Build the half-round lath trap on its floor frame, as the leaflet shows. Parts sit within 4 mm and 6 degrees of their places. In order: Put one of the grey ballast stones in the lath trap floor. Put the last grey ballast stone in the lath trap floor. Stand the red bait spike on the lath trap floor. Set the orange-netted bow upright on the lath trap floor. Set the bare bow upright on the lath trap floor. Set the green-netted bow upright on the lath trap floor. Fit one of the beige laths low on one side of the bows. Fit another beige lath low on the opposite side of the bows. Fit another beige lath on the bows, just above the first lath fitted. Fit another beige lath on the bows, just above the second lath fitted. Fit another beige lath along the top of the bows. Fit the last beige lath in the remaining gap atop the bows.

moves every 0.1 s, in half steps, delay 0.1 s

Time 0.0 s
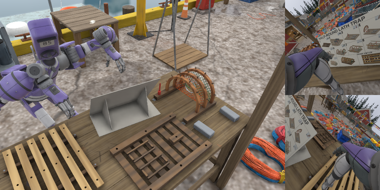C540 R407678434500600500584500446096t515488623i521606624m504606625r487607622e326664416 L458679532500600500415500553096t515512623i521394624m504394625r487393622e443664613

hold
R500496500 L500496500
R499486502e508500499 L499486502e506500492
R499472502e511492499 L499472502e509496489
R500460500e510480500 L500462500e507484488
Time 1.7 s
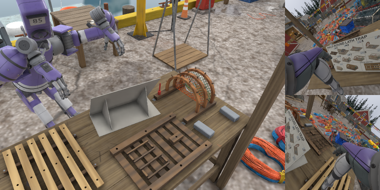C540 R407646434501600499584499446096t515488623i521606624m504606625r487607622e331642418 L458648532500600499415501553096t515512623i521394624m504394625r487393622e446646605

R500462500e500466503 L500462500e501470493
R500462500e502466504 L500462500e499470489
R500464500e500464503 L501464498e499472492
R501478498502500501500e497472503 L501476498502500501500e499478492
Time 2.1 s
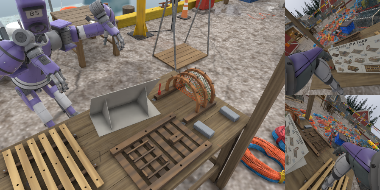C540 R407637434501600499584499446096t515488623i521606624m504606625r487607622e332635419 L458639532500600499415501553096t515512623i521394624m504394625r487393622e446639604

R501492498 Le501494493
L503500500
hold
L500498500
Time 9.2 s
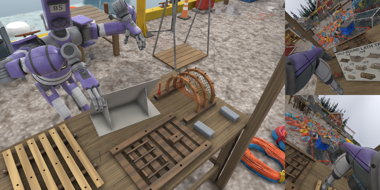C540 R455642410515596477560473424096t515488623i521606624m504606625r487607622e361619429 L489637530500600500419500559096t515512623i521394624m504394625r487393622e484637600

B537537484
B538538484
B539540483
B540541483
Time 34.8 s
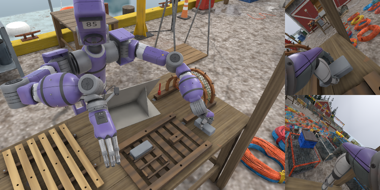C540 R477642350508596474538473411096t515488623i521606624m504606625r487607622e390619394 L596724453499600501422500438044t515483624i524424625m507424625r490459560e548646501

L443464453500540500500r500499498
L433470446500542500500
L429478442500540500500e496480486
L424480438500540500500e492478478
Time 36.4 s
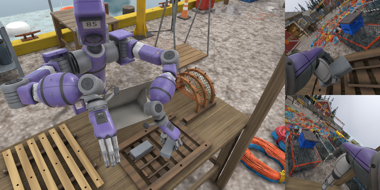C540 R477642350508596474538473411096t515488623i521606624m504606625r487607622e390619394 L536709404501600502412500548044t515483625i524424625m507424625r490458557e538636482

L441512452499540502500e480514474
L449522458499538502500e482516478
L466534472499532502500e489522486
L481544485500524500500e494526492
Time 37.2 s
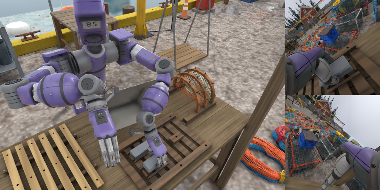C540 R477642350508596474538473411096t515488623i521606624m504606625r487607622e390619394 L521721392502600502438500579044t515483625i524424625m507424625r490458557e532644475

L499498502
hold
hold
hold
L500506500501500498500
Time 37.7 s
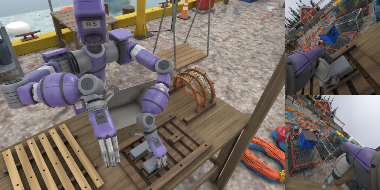C540 R477643350508596474538473411096t515488623i521606624m504606625r487607622e390619394 L521722392502600502438500578044t515483625i524424625m507424625r490458557e532644475

L501514498504500498500
L501520498
L500518500
L499518502
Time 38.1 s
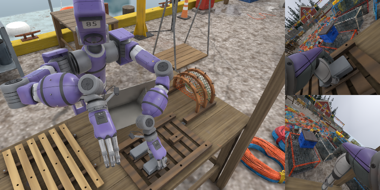C540 R477643350508596474538473411096t515488623i521606624m504606625r487607622e390619394 L521726392502600504438499578044t515483625i524424625m507424625r490458557e531646474

L500516500
L500508500
hold
hold
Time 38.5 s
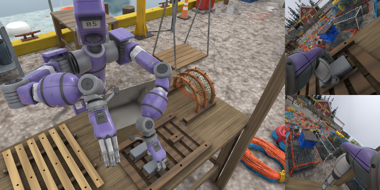C540 R477642350508596474538473411096t515488623i521606624m504606625r487607622e390619394 L521729392502600503438499579044t515483625i524424625m507424625r490458557e530648474

L500502500t501486498i500507499m499507499
Lt499500500i500501500m500501500
Lt500501500i500499500m500499500
Lt500501500i500498500m500498500
Lt500501500i500498500m500498500
Lt500502500i500497500m500497500
Lt500506500i500494500m500495500r500501503
Lt500504500i500496500r500501505
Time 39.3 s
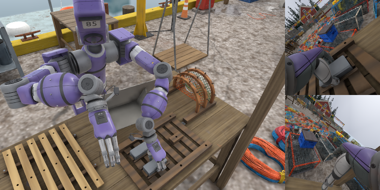C540 R477642350508596474538473411096t515488623i521606624m504606625r487607622e390619394 L521729392502600503438499578052t515487625i524420625m507420626r490458557e530649474

Lr500501505
Lr500501505
Lt500499500r500501504
Lr500501503
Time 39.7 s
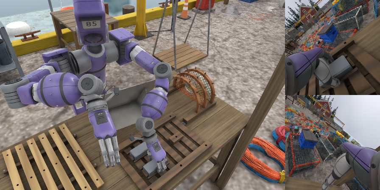C540 R477642350508596474538473411096t515488623i521606624m504606625r487607622e390619394 L521729392502600503438499578058t515490625i524417625m507417626r490459563e530649474

Lr500500502
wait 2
L500480500
L502458501t500498500i500503500m500503500e507468504
L503436503499502502500t500492500i500508500m500509500e514454509
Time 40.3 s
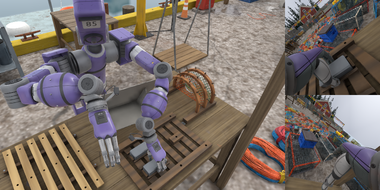C540 R477642350508596474538473411096t515488623i521606624m504606625r487607622e390619394 L521728392502600504438499578058t515490625i524417625m507417626r490459566e530648474

L507426511499506504500t500489500i500512500m500512500
L522438539499512514500t500489500i500512500m500512500
L542456573497516526500t500491500i500506500m500506500
L553478597493518533500t500496500i500504500m500504500e577486630
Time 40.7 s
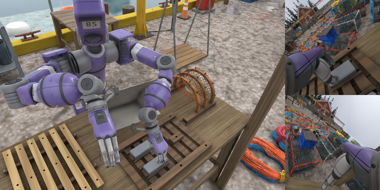C540 R477642350508596474538473411096t515488623i521606624m504606625r487607622e390619394 L523715395498600503442497581036t515480625i524429626m507429626r490459566e536639480

L551490606492518535500t500500499i500501500
L548500612491516534500t500496499i500504499m500504499r500500499
L543504615492516532500t500498500i500501500m500501500r500501500
L540502615492514529500m500499500
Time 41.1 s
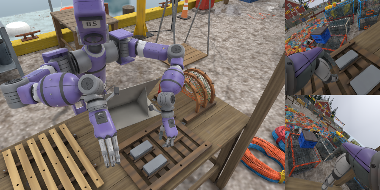C540 R477642350508596474538473411096t515488623i521606624m504606625r487607622e390619394 L531711413478598499452490587029t515476624i524432626m507433626r490459566e550638508

L536502614491514524500r500500501e509510628
L530500615492514519500m500499500
L526498617493512515500
L521494617492512509500
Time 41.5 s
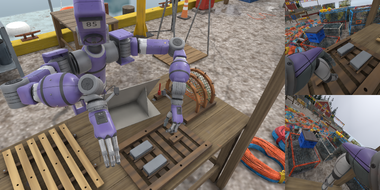C540 R477643350508596474538473411096t515488623i521606624m504606625r487607622e390620393 L539711439459591496465488593026t515474625i524433626m507432625r490460566e553641535

L516494616493512505500
L512490615496514499500
L508486617497514495500
L502482618496514489500
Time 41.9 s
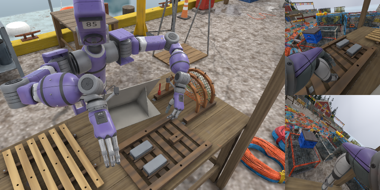C540 R477642350508596474538473411096t515488623i521606624m504606625r487607622e390619394 L542710463455589495473492596026t515474625i524433626m507432625r490460566e547643559

L498480617496512486500
L493478616497512482500
Re500500500 L490476613499514479500e411506593
L486474615500514474500
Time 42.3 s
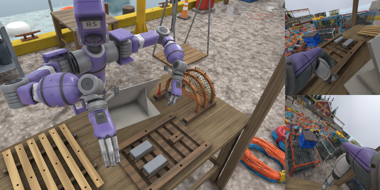C540 R477642350508596474538473411096t515488623i521606624m504606625r487607622e390619393 L543706488464593495481498598026t515474625i524433626m507432625r490460566e532642581

L482474614501514473500
L476472615503516471500
L473472612503516471500e371512560
L471478605501516473500
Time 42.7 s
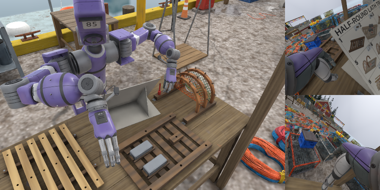C540 R477642350508596474538473411096t515488623i521606624m504606625r487607622e390619393 L540700511483598497491501600026t515474625i524433626m507432625r490460566e509643598

L471490593502516476500
L480510559503514484500
L491526526504508493500
L499524507503504500500
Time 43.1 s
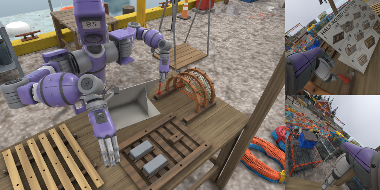C540 R477642351508596474538473411096t515488623i521606624m504606625r487607622e390620394 L535698529500600498502502600026t515474625i524433626m507432625r490460566e486646606

hold
hold
hold
L500516500
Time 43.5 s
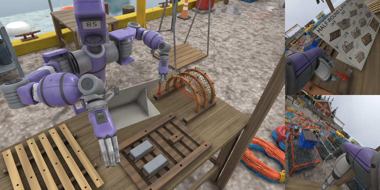C540 R477642350508596474538473411096t515488623i521606624m504606625r487607622e390620393 L534701530500600499503501600026t515474625i524433626m507432625r490460566e486646606

L500536500e504510498
L498548499503500500500e506512499
L500550500
L500548500
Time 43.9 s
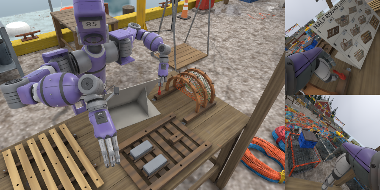C540 R477642350508596474538473411096t515488623i521606624m504606625r487607622e390619394 L534707530500600500503500600026t515474625i524433626m507432625r490460566e487647605

L500548500t500497500i500503500m500503500
L500544500t500494500i500506500m500505500
L500538500m500505500e508514496
L500522500t500495500i500506500m500505500
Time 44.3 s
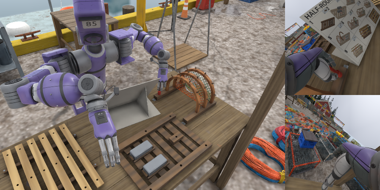C540 R477642350508596474538473411096t515488623i521606624m504606625r487607622e390619394 L534717530500600501503499600021t515471625i524436626m507435625r490460566e489648605

L500508500t500495500i500506500m500505500
Lt500495500i500506500m500505500
Lt500495500i500506500m500506500
Lt500495500i500506500m500506500
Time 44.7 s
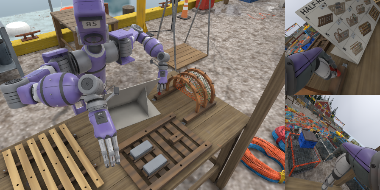C540 R477642350508596474538473411096t515488623i521606624m504606625r487607622e390619394 L534720530500600501503499600009t515466625i524442626m507441626r490460566e490650605

Lt500499500i500505500m500506500
Lt500496499i499503499m500502499
Lt500490497i498503498m499503498r500500498
L500498500t501485495i498504498m499504497r500500497
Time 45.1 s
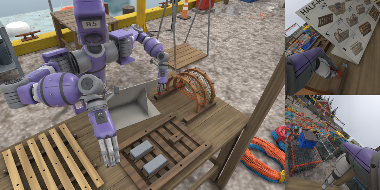C540 R477642350508596474538473411096t515488623i521606624m504606625r487607622e390619394 L534720530500600501503499600002t516464625i524448626m507446626r490460566e490650605

L500482500i500501498r500500497
L500464500t502489496i500499499r500500497
L500448497t501491497r500500497
L503440490t500493498i499502499m500507497r500500497e500492500
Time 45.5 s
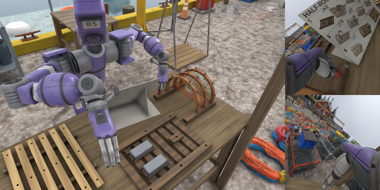C540 R477642350508596474538473411096t515488623i521606624m504606625r487607622e390619394 L534716530500600501503499600000t515460624i524449625m506444626r490460563e489649605

L512442460i499504499r500500497
L520448428t500492497m500507496r500499497
L524462404r500499497
L526478392t500490496e616496455
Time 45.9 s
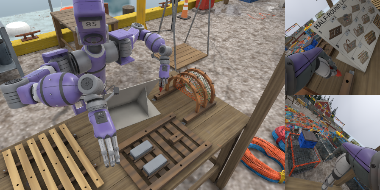C540 R477642351508596474538473411096t515488623i521606624m504606625r487607622e390619394 L536706525500600501503499600000t516461624i523448625m506444626r490460559e495646604

L524488388m500507496r500499498
L524492388t500489496i499504498m500508496
L524496388r500499499
L524498388m499507497r500499499
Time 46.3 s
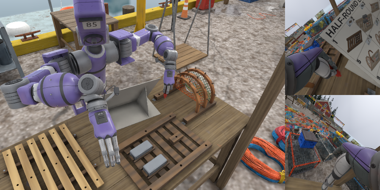C540 R477642350508596474538473411096t515488623i521606624m504606625r487607622e390620393 L541701500500600501504499600000t516460624i524449625m507444625r490458556e520644592

L524498385
L523498387i499503499m499509496
L523498390498500499500
L521498388e560484394
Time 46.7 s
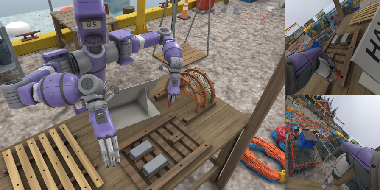C540 R477642350508596474538473411096t515488623i521606624m504606625r487607622e390620393 L546701477500600502503498600000t516460624i524449625m506444625r490457555e539642573

L520498387e550484391
L520500387498500499500e541484386
L518510389
L519516394
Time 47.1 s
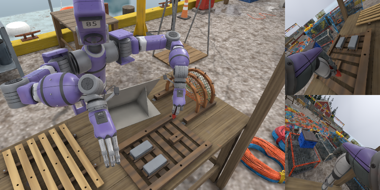C540 R477643350508596474538473411096t515488623i521606624m504606625r487607622e390619393 L550700453500600501504499600000t516460624i524449625m506444625r490457555e550639550

L513530420
L509544454
L506546479t499490497
L504540495
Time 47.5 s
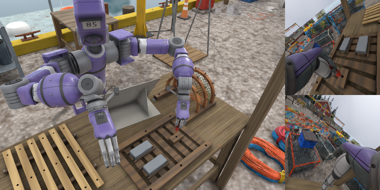C540 R477642350508596474538473411096t515488623i521606624m504606625r487607622e390619393 L552706436500600501504499600000t516460624i524449625m506444625r490457555e553641532

L502524501
hold
hold
hold
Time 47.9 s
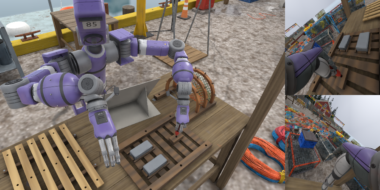C540 R477642350508596474538473411096t515488623i521606624m504606625r487607622e390620394 L553712435500600501504499600000t516460624i524449625m506444625r490457555e553643531

hold
L500502503496500499500
L499504504491500495500
L498506509488500496500
L496506507485500496500
